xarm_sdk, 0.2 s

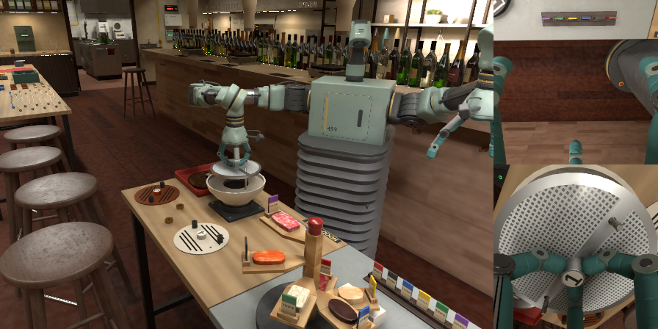R 379 -298 943, 0 0 -100, 91 -42 0, 18, tips 0 -20 132, 14 7 132, -14 8 132. L 527 364 1141, 0 0 -100, 0 -100 0, 142, tips 0 82 147, 71 -41 147, -71 -41 147. Base. Camera 1375 259 1411, -82 -43 -37, -46 89 0
right.set_servo_cartesian([379.3, -298.5, 942.9, -179.7, -0.1, 65.1])
right.set_gripper_position(109)
right.move_thumb(0.0, -19.5, 132.0)
right.move_index(13.9, 7.1, 131.7)
right.move_middle(-14.4, 7.6, 132.1)
left.set_servo_cartesian([526.6, 363.6, 1140.9, 179.9, 0.1, 0.0])
left.set_gripper_position(850)
left.move_thumb(0.0, 82.0, 146.6)
left.move_index(71.1, -41.0, 146.5)
left.move_middle(-71.1, -41.0, 146.5)
base.move(0.0, 0.0, 0.0)

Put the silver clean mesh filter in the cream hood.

right.set_servo_cartesian([379.1, -298.2, 919.6, -179.8, -0.1, 65.1])
right.set_gripper_position(22)
right.move_thumb(0.0, -10.9, 126.9)
right.move_index(3.9, -0.6, 123.7)
right.move_middle(-3.2, -1.9, 122.2)
